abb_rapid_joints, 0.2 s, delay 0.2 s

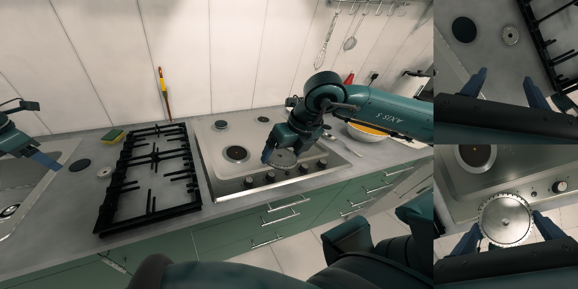R joints 100 84 -84 134 -88 95 58, 342 -323 155, 21 -2 -98, -13 -99 0, 97. L joints 85 50 -69 78 -93 96 -19, 559 318 156, 14 -13 -98, -72 -69 -1, 70. Torso joints 411. Base. Head -21 38. Camera 111 -31 451, 74 -28 -62, -35 -94 0
T_ROB_R: MoveAbsJ [100.4,84.0,-83.8,134.2,-87.7,94.6,57.5], vmax, fine, tool0;
T_ROB_R: g_MoveTo 96.6;
T_ROB_L: MoveAbsJ [85.5,50.4,-68.9,78.1,-93.3,95.9,-19.5], vmax, fine, tool0;
T_ROB_L: g_MoveTo 70.0;
Set_torso [410.9];
Set_base [0.0,0.0,0.0];
Set_head [-20.7,38.1];

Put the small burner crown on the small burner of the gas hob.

T_ROB_R: MoveAbsJ [100.4,83.7,-83.7,134.1,-87.7,94.8,57.8], vmax, fine, tool0;
T_ROB_R: g_MoveTo 86.9;
T_ROB_L: MoveAbsJ [85.4,50.5,-68.9,78.0,-93.3,95.7,-19.6], vmax, fine, tool0;
Set_base [-3.0,-15.3,-4.8];
